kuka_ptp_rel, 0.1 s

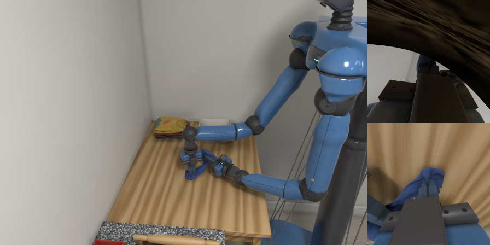R joints -19 28 69 0 -97 -94, 572 -47 18, 0 0 -100, 92 40 0, 6. L joints -34 -6 83 149 -16 42, 494 -107 73, 74 -68 1, 66 72 -20, 7. Torso joints 658. Base. Camera 422 1095 937, 13 -87 -48, -99 -13 -5

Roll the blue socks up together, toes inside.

R: PTP_REL {A1 0.00, A2 0.11, A3 0.34, A4 -0.03, A5 -0.46, A6 0.21}
R: GRIP(0.0)
L: PTP_REL {A1 0.05, A2 0.06, A3 -0.08, A4 -0.04, A5 -0.07, A6 -0.34}
L: GRIP(5.7)
